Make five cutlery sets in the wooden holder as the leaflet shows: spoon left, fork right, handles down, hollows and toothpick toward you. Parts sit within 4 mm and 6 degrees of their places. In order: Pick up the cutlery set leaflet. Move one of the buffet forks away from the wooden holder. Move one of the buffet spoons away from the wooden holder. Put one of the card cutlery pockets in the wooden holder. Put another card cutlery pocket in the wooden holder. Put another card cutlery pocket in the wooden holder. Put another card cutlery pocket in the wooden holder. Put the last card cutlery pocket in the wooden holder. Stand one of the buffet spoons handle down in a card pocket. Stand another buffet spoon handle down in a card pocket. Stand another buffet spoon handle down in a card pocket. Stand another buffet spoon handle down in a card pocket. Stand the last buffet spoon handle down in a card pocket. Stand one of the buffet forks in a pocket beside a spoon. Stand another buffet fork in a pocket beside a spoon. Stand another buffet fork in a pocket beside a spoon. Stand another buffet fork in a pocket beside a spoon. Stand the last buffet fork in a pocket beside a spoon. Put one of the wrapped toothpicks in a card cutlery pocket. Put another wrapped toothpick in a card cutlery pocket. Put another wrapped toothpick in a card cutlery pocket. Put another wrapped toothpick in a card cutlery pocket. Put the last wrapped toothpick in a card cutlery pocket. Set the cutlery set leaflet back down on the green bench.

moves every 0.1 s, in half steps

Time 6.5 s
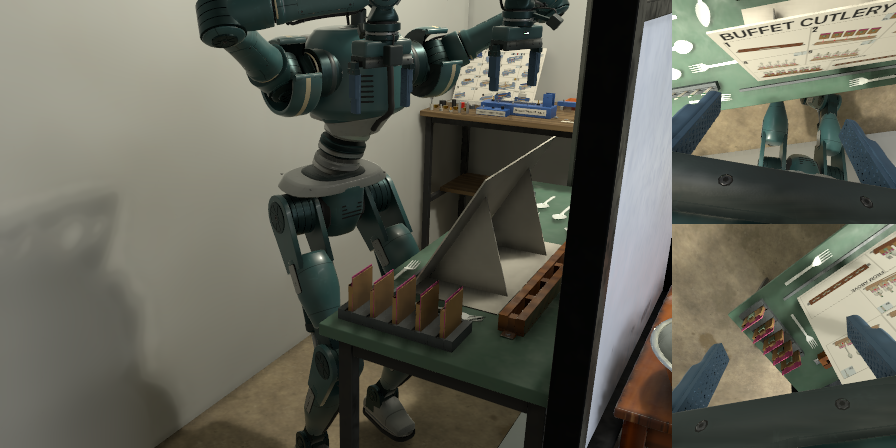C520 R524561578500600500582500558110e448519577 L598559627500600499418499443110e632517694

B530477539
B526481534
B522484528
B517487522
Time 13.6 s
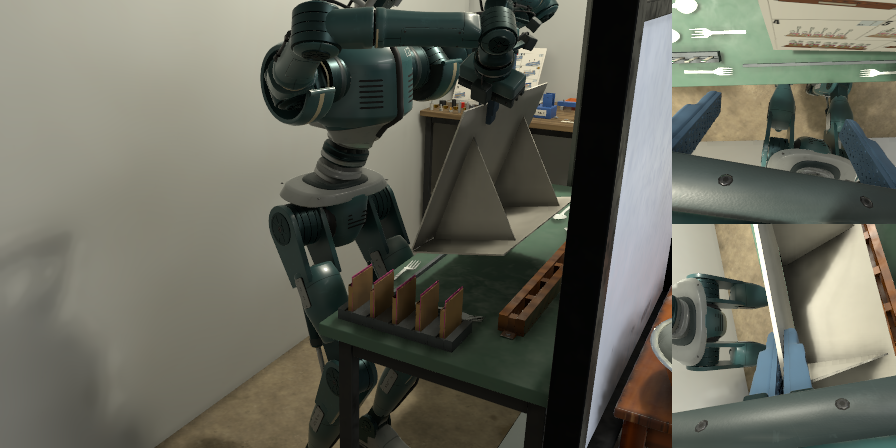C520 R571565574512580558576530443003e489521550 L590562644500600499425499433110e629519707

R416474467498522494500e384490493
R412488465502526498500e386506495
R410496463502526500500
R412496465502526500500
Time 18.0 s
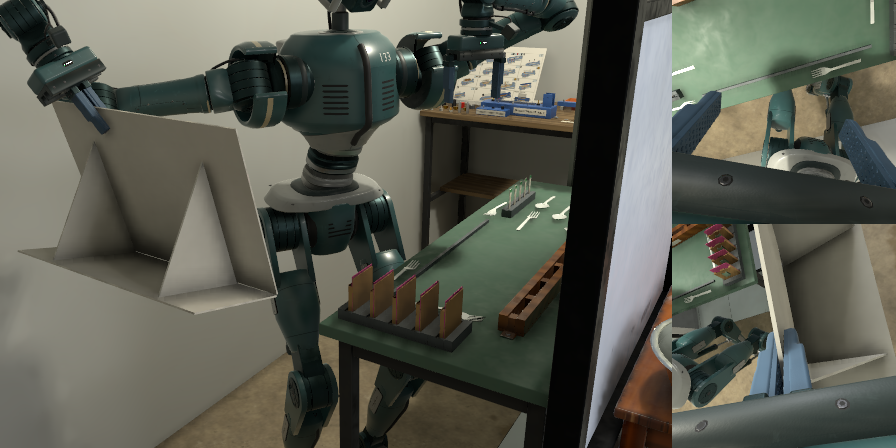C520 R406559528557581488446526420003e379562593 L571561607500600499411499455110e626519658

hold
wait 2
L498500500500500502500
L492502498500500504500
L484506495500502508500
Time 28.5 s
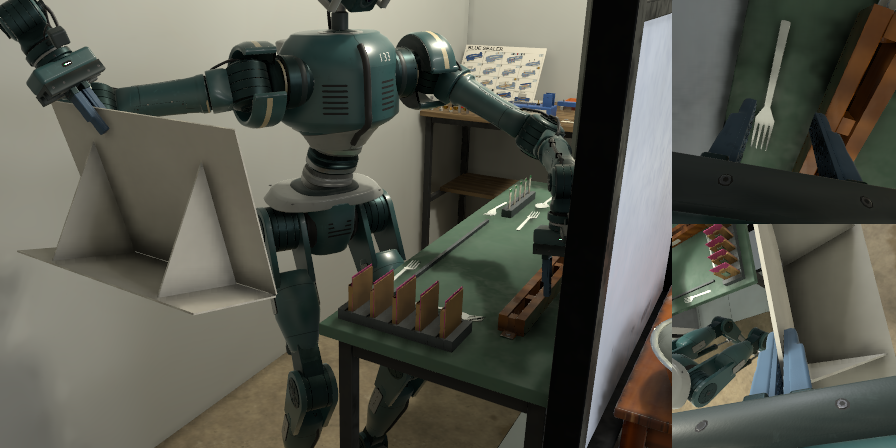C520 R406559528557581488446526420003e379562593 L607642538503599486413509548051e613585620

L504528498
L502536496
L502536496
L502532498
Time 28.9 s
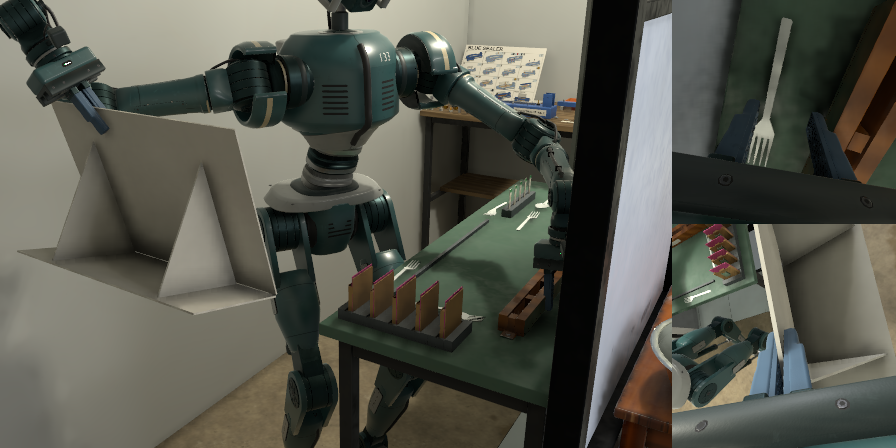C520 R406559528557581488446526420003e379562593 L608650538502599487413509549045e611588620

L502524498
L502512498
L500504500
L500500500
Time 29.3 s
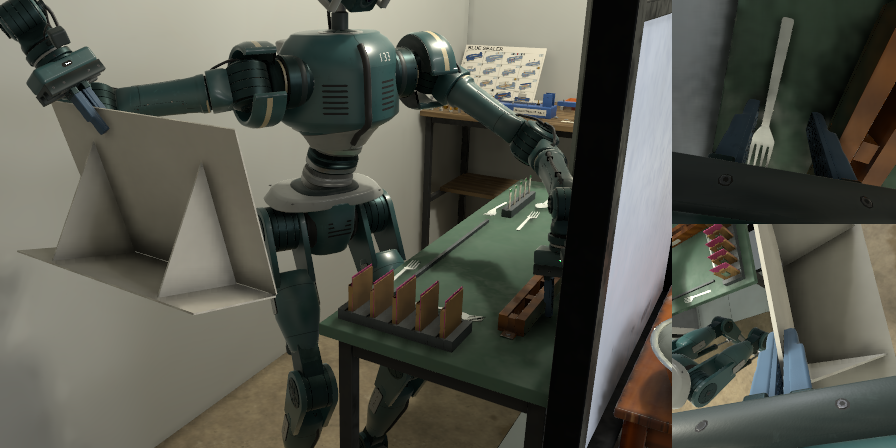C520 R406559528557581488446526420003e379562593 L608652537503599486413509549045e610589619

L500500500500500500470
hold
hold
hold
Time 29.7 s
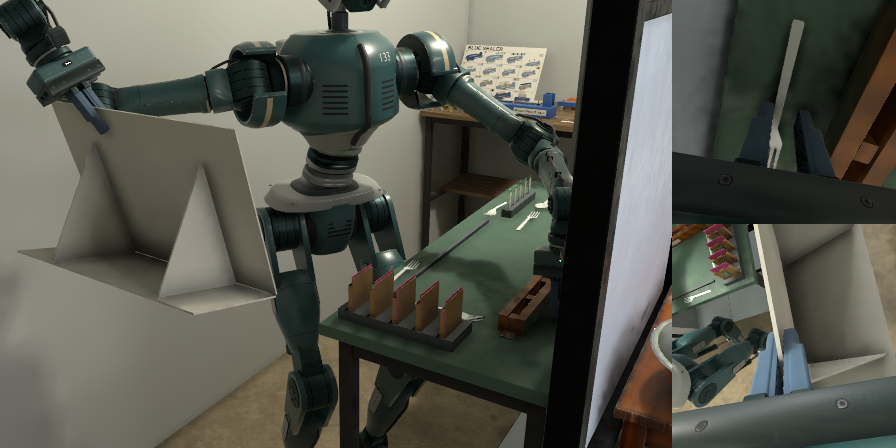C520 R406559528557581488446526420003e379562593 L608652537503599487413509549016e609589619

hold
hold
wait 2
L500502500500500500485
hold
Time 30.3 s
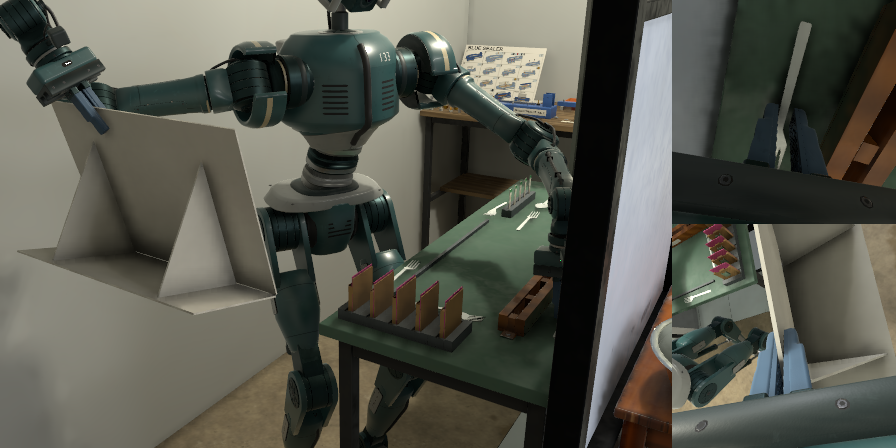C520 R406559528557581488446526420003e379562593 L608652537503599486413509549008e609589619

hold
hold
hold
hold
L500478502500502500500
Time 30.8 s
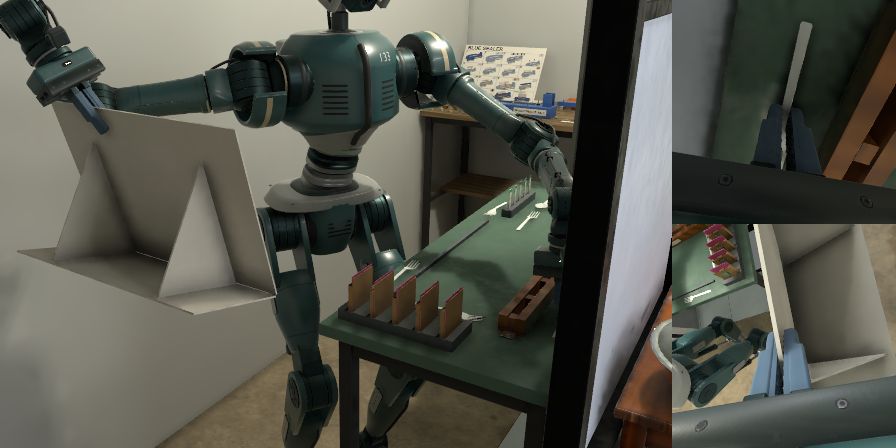C520 R406559528557581488446526420003e379562593 L608652537503599487413509549006e609589619

L498456506500508500500
L491446518500520500500
L482446533500530500500e534478530
L473448551500534500500
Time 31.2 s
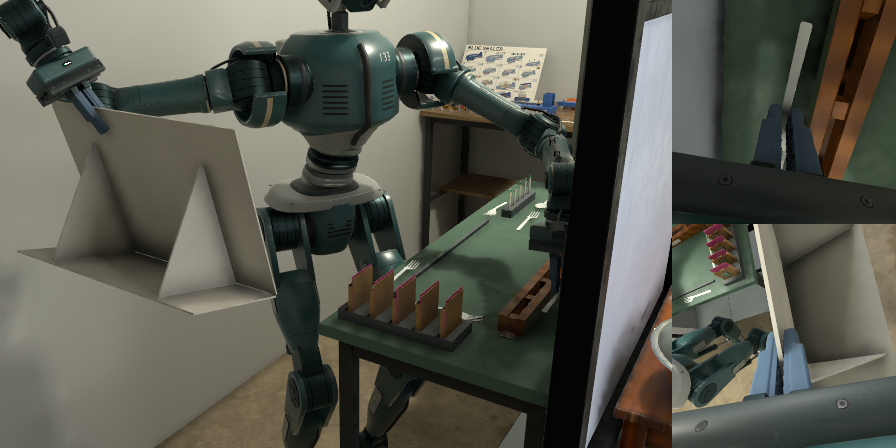C520 R406559528557581488446526420003e379562593 L605640542501599486423510563006e615585623

L464452564502534500500
L458462576502536502500
L453474581502536502500
L451494583502536502500
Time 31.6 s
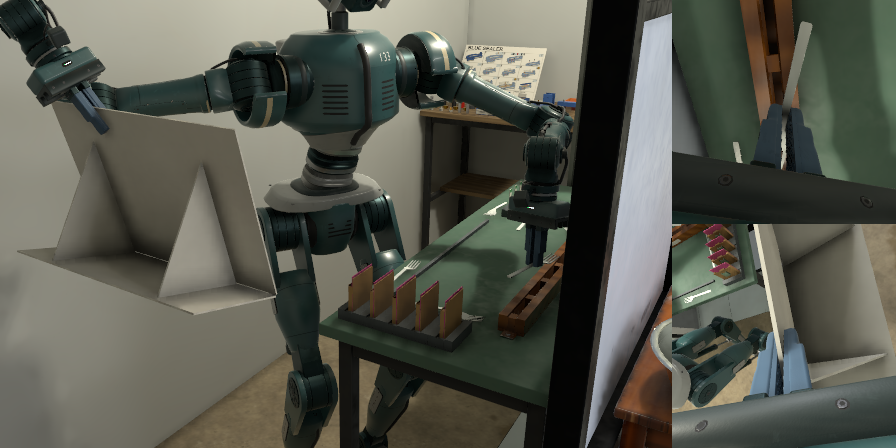C520 R406559528557581488446526420003e379562594 L596633559497599486442510581006e622583635

L453510583502536500500
L455528580502536500500
L458540572502536502500
L467548558502536502500
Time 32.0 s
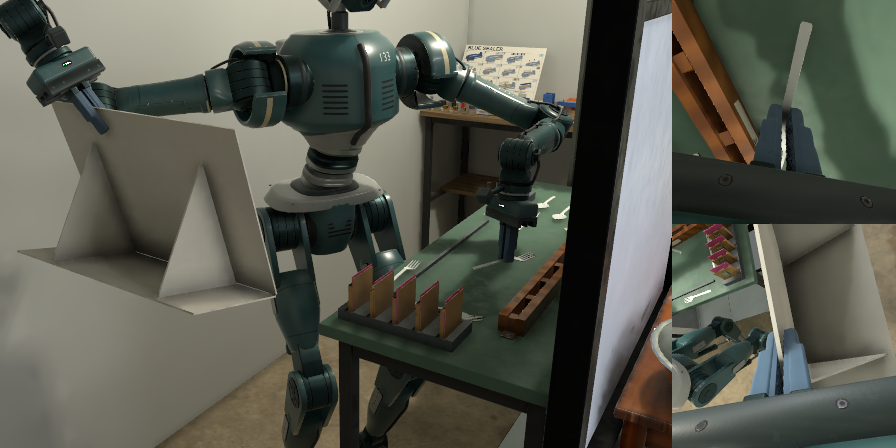C520 R406559528557581488446526420003e379562594 L587640575494599489466509594006e626585646

L476548543500532502500
L484548527500524500500
L491546512500516500500
L498540504
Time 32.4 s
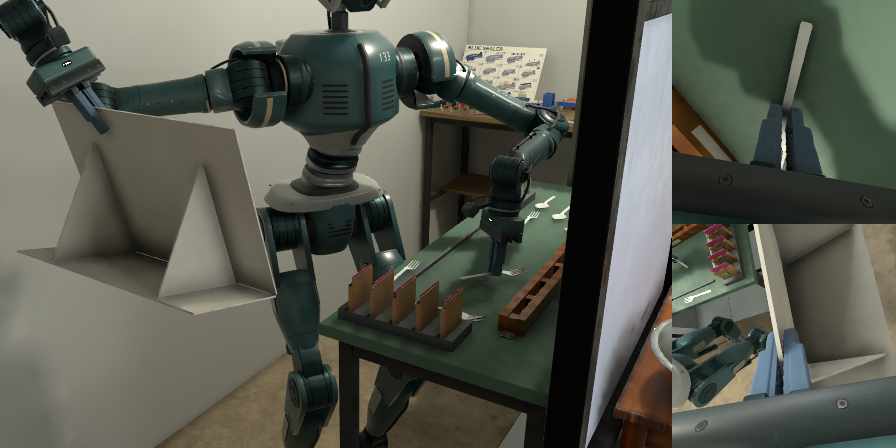C520 R406559528557581488446526420003e379562594 L584650580492599490481508598006e625588650

L500528500
L500514500
hold
hold
L500500502500500500513
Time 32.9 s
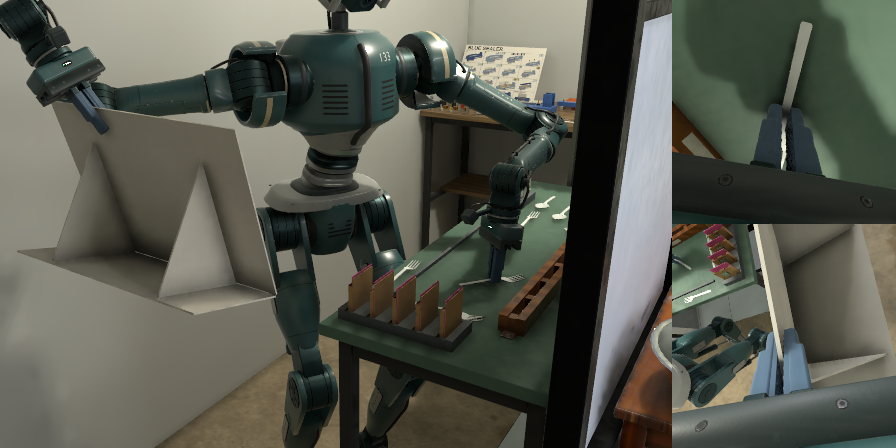C520 R406559528557581488446526420003e379562594 L584653580492599490481509598006e624589650

hold
L500500500
hold
L500496500
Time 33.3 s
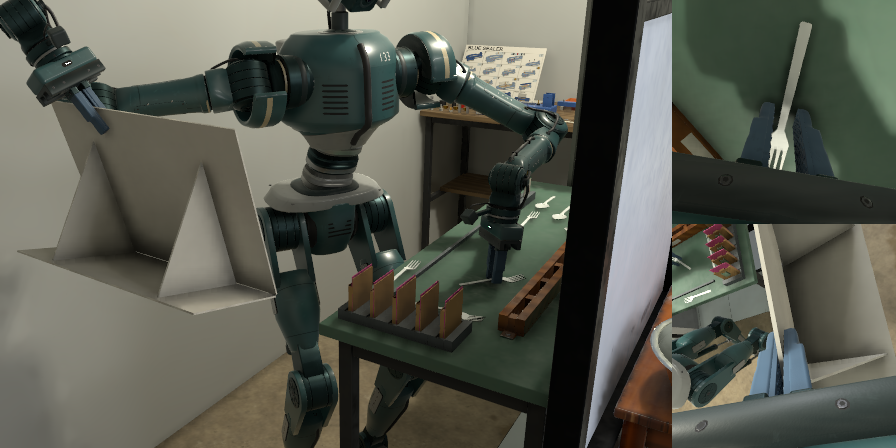C520 R406559528557581488446526420003e379562594 L584653580492599490481509598019e624589651

L500480500e506486496
L502462500500498500500
L512456499502490500500
L526460500502480502500
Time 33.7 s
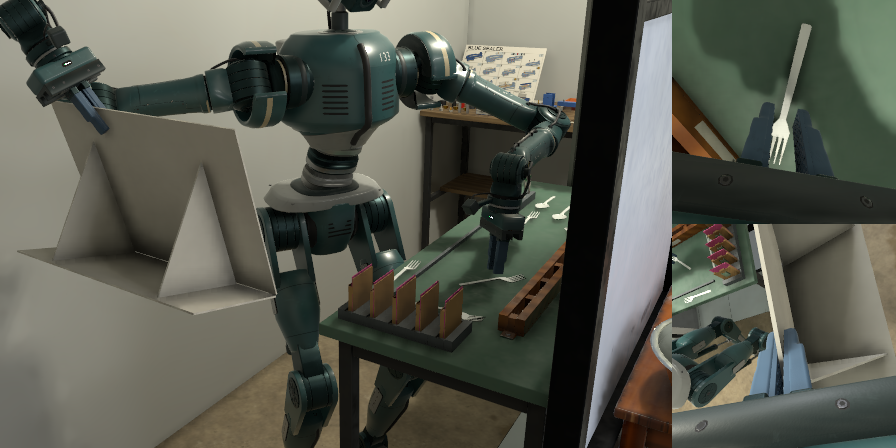C520 R406559528557581488446526420003e379562594 L585646580492599490478508597019e626586650

L546464499502470502500
L566468500502466502500
L584474499504466502500
L594480497504466502528
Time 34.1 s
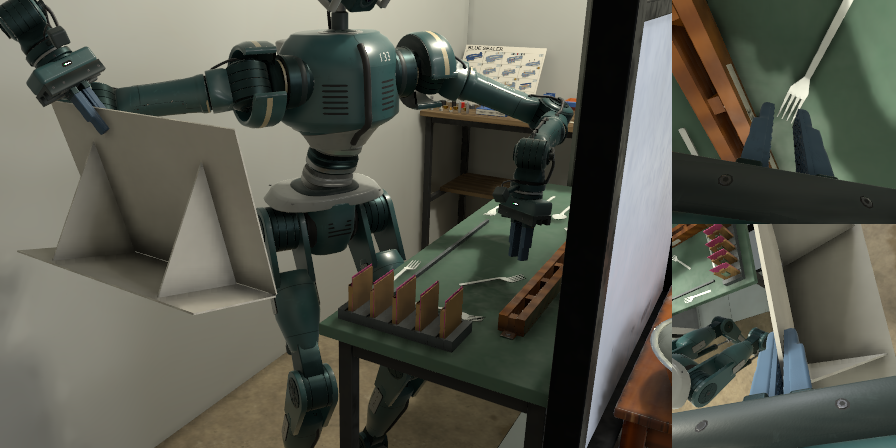C520 R406559528557581488446526420003e379562594 L598639580493599490456506589019e629581655

L600488496502466502500
L602494496502466502500
L598500498502464502500
L590504497502464502500
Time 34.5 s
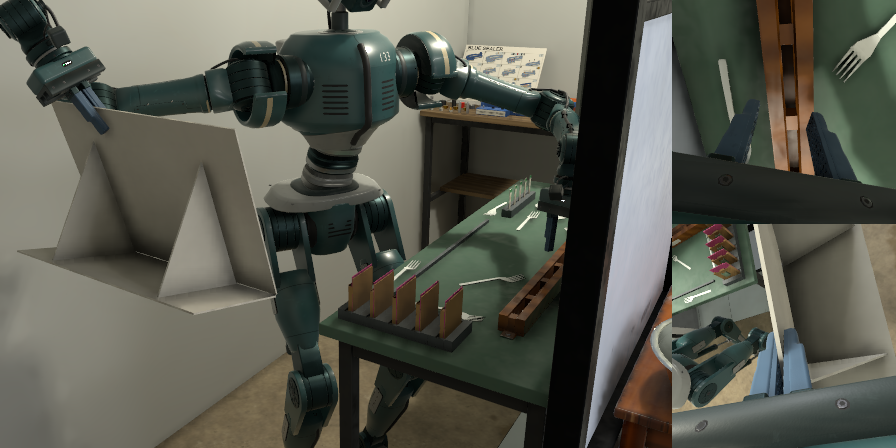C520 R406559528557581488446526420003e379562594 L620637579493599490434503575047e630578659

L576514496504466500500
L558518495504470500500
L534522496502476500500
L516522499500482500500
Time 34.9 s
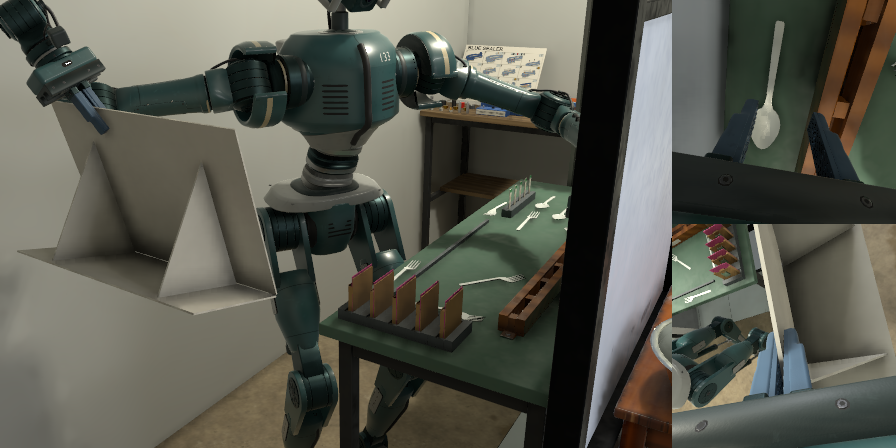C520 R406559528557581488446526420003e379562594 L633641578494599491419501558047e630579657

L506514500
hold
hold
L500500500500500500500
L500502500500500500494
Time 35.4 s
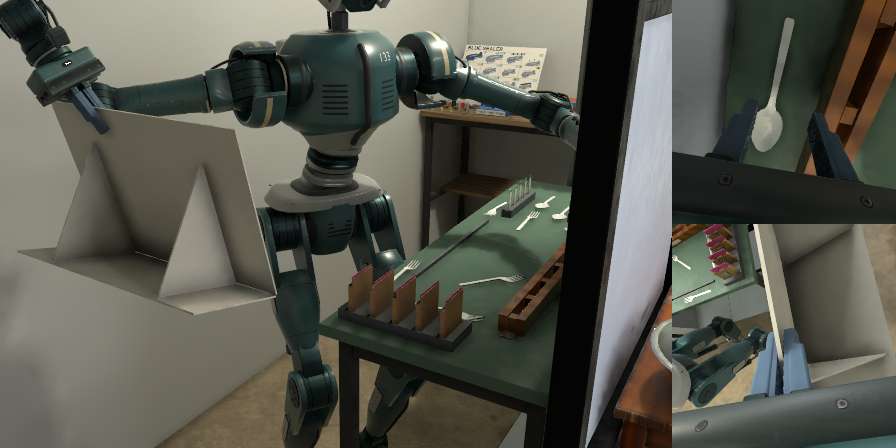C520 R406559528557581488446526420003e379562594 L634642578495599490416501555047e629580657

L498514498
L498528498
L498536498
L498534498
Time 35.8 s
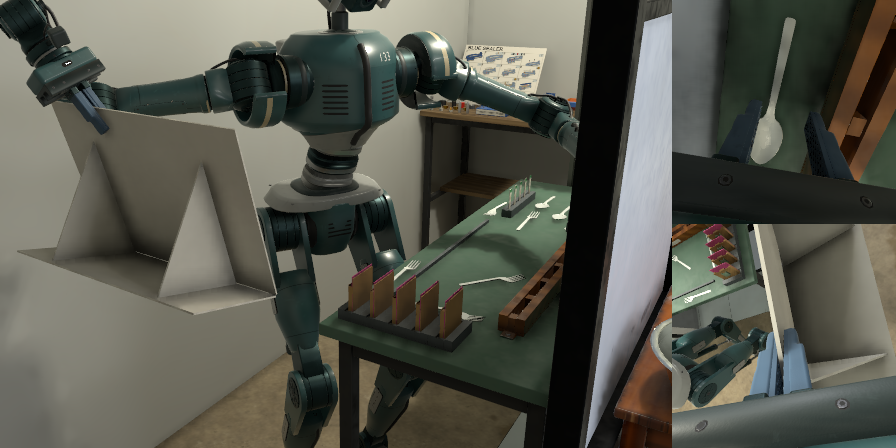C520 R406559528557581488446526420003e379562594 L633648577494599490416501555041e629582656

L496530498
L498524498
L500514498
hold
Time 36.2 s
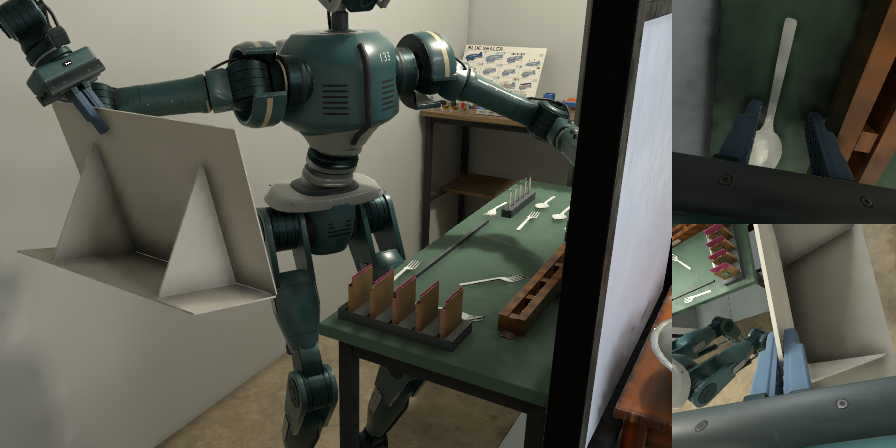C520 R406559528557581488446526420003e379562594 L633653577495599490416501555041e628584655

hold
L500500500500500500460
hold
hold
hold
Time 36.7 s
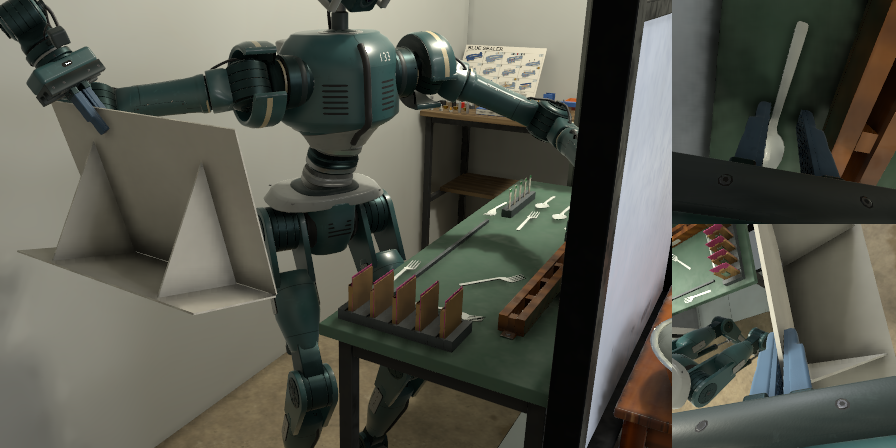C520 R406559528557581488446526420003e379562594 L633653577495599490416501555021e628584655

hold
hold
hold
hold
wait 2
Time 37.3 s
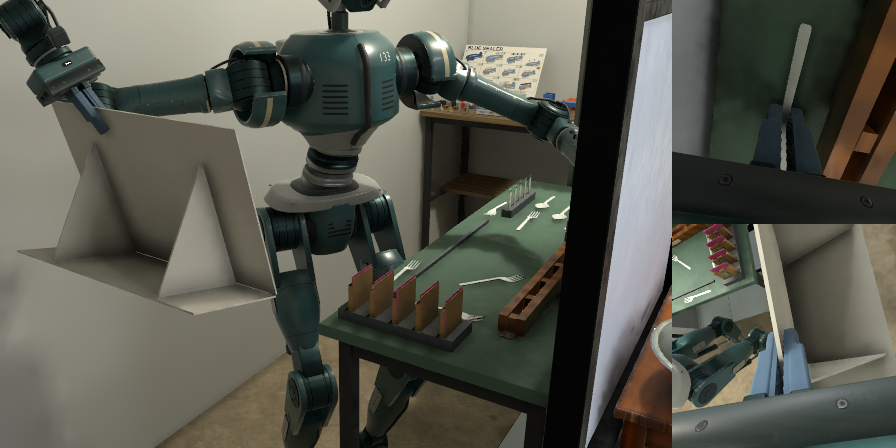C520 R406559528557581488446526420003e379562594 L633653577495599490416501555007e628584655

L498478502500504500500e508484504
L494456504500508500500
L484448507500520500500
L469454512500530500500
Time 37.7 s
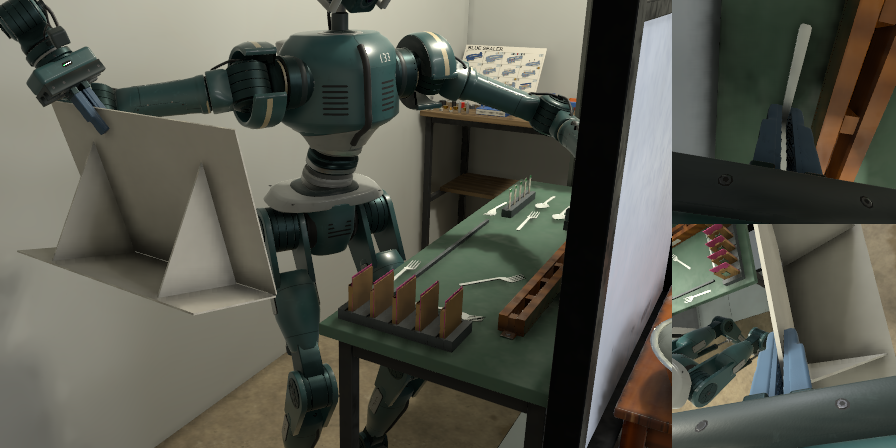C520 R406559528557581488446526420003e379562593 L631645577494599491421501561007e629580657

L455456519500536500500
L444456525500536500500
L432460528500536502500
L426466530500538502500
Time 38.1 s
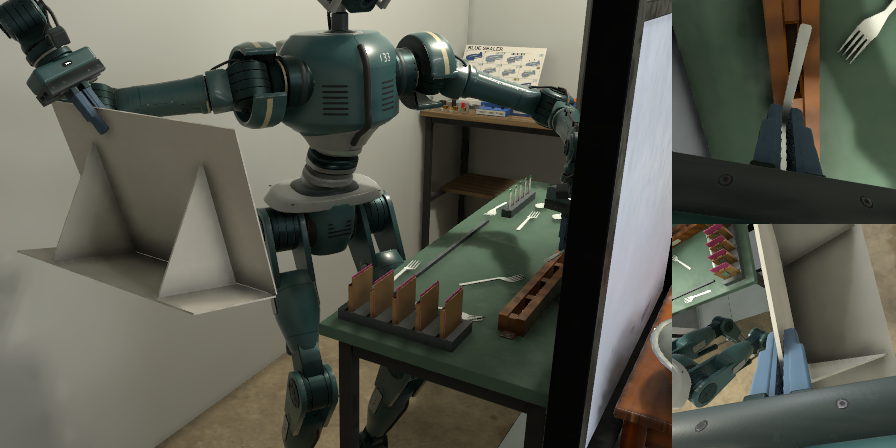C520 R406559528557581488446526420003e379562593 L619636583492599492440502580007e631577661

L422480532502538500500
L418492533502536500500
L418508535500536500500
L420520533500536502500
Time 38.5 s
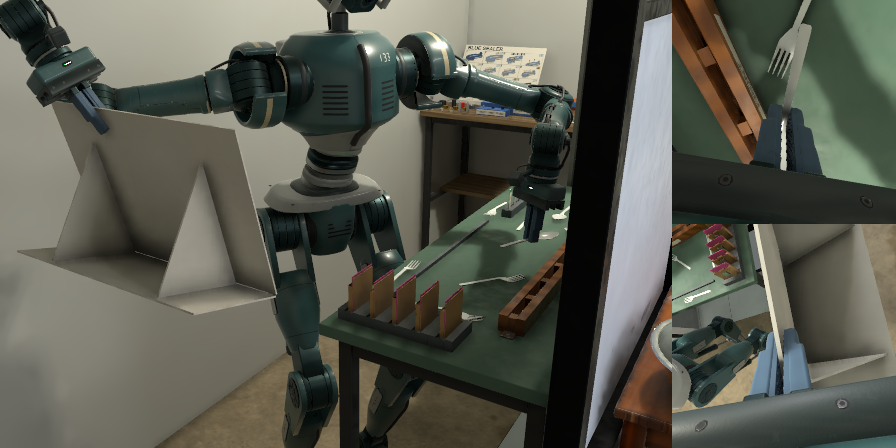C520 R406559528557581488446526420003e379562593 L602634590492600495465502594007e631577664

L426530530500536502500
L434538526500538500500
L447542523500538500500
L459542516500534500500
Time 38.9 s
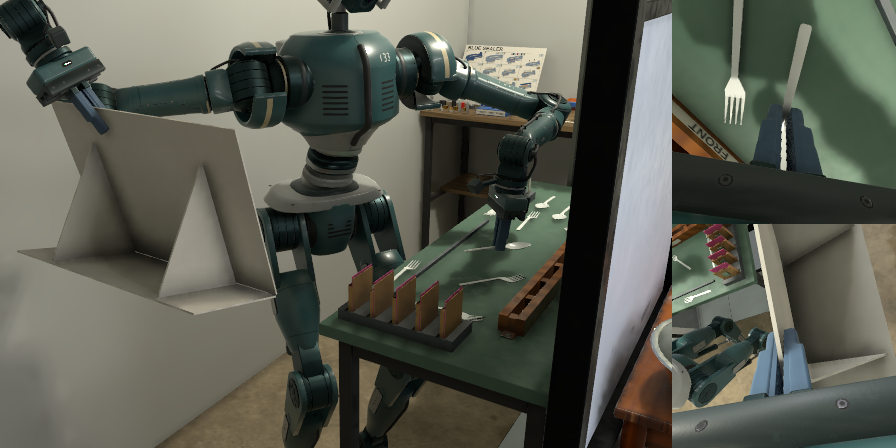C520 R406559528557581488446526420003e379562593 L588642596490600498492501600007e629581662

L475544511500526502500
L488544505500516500500
L496538502500508500500
L500528500
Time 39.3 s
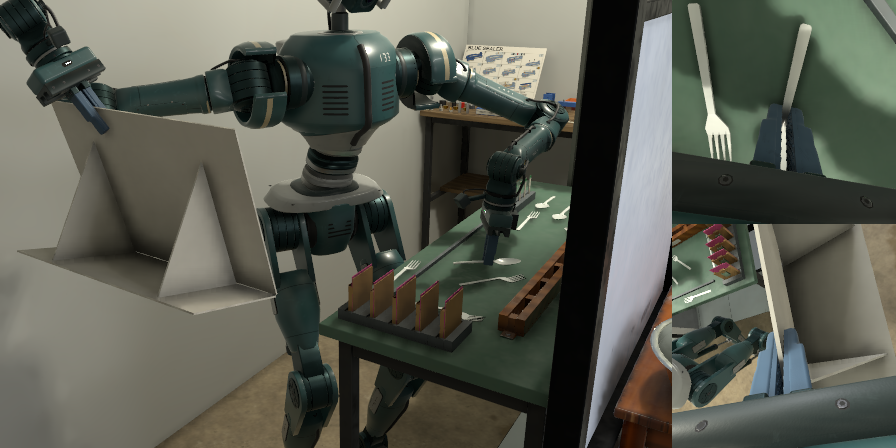C520 R406559528557581488446526420003e379562593 L584651597490600500506501600007e628585661

L500514500
L500504500
hold
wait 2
L500500500500500500512
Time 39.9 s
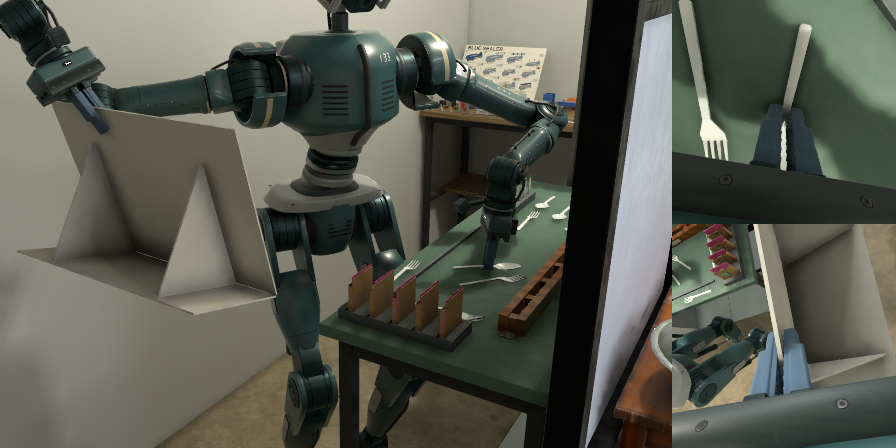C520 R406559528557581488446526420003e379562593 L584653597490599500506501600007e627586661

hold
hold
hold
L500496500
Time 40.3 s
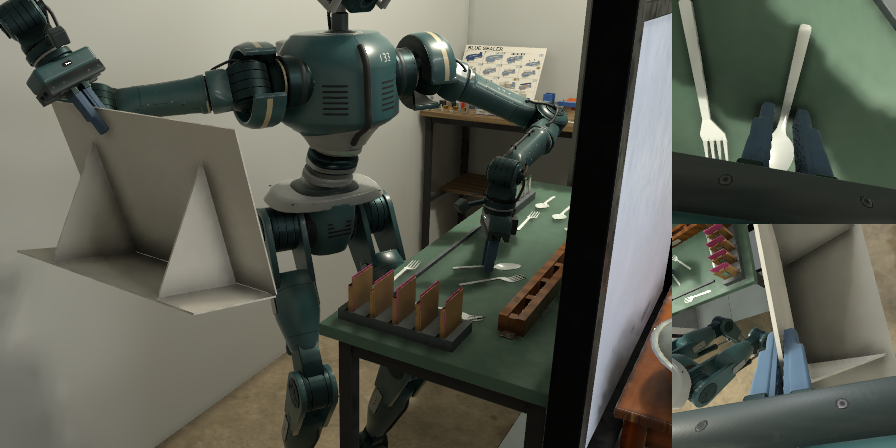C520 R406559528557581488446526420003e379562593 L584653597490599500506501600019e627586661

L502478500
L500460500500498500500
L496462498500486500500e506482496
L492474496500474500500
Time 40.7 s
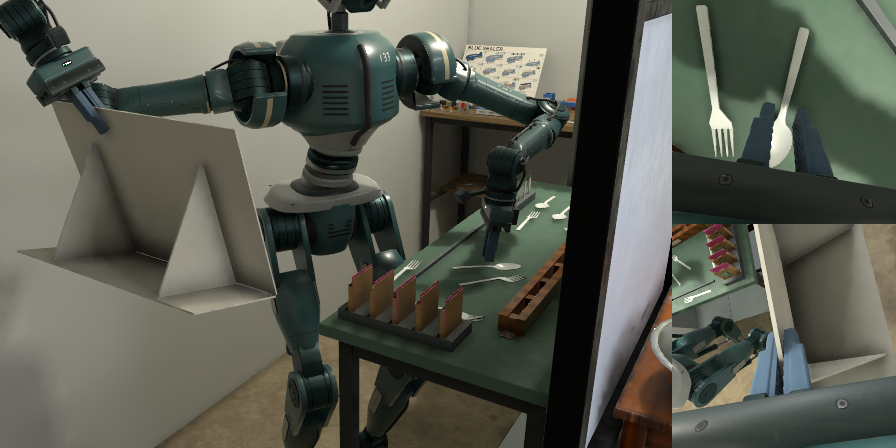C520 R406559528557581488446526420003e379562593 L584647597490600499502501600019e628583661

L486482491500468500500
L483484489500464500500
L479484485500462500500
L475484483500462500500
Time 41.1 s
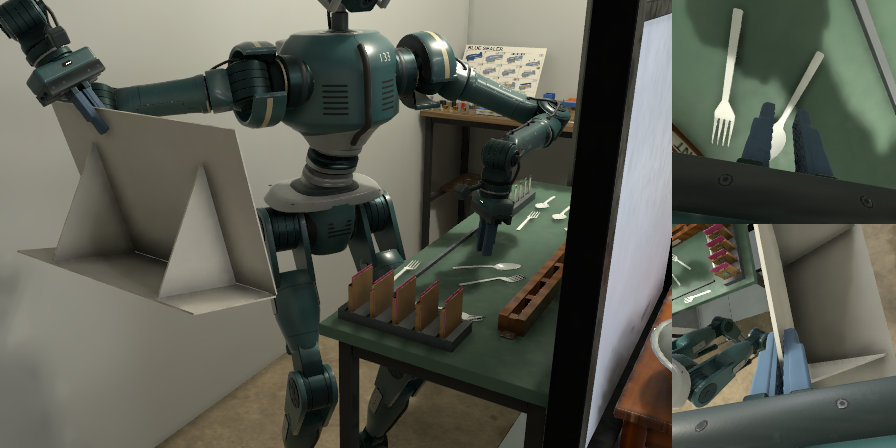C520 R406559528557581488446526420003e379562593 L580643594491599496476501597019e628584658

L471484480502462500500
L469484478502462502500
L465484474500462500500
L463484474500462500540
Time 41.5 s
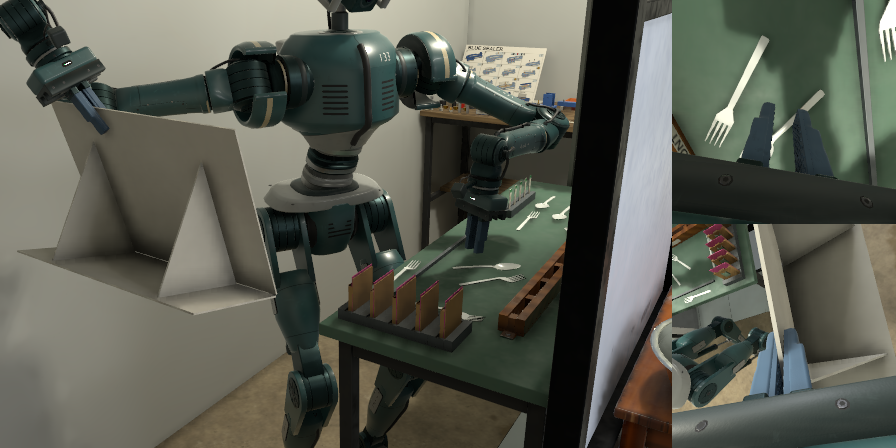C520 R406559528557581488446526420003e379562593 L574639590491599494449500586019e625588651

L460484472500462500540
L458484470500462500540
L456484469500462500540
L454484467500462500540
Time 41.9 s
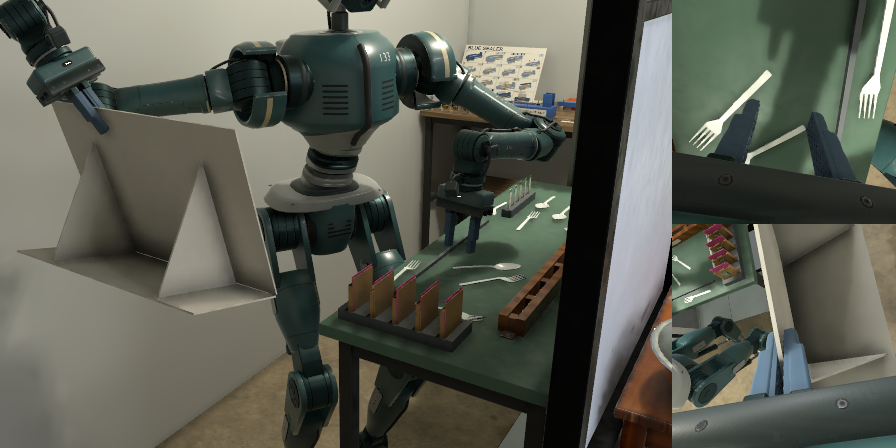C520 R406559528557581488446526420003e379562593 L564636583493599492427500568050e620592641

L452484467500462500540
L452486465500462500500
L450486465500462500500
L450486465500462500500e459508444
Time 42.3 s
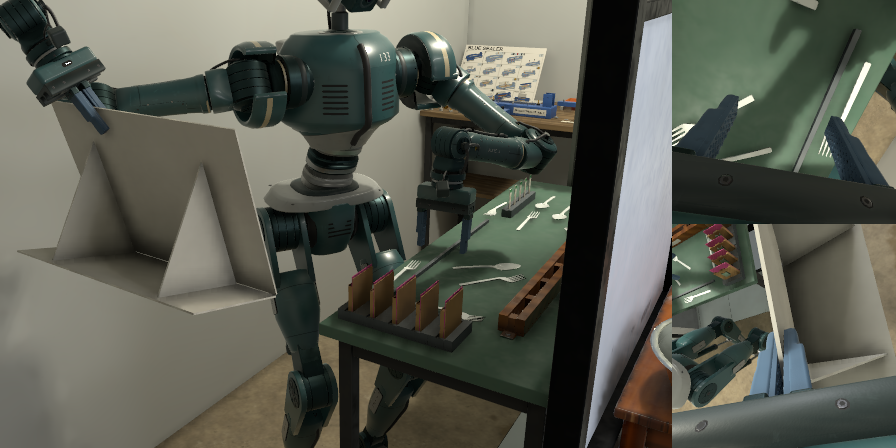C520 R406559528557581488446526420003e379562593 L554633576496599491410500544086e611596628

L448486465500462500500e465490442
L448488465500462500500e465484442
L450488465500462500500e465478442
L450488467500462502500e463482448
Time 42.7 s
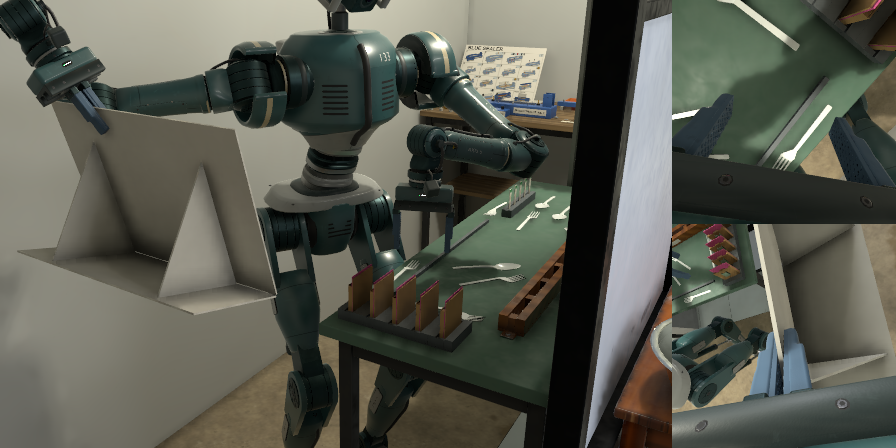C520 R406559528557581488446526420003e379562593 L542630568499600490401500517090e603594616

L450488465500462502500e459484452
L452490467500464500500e459478454
L454492467500464500500e456480457
L456492467500462500500e452490465
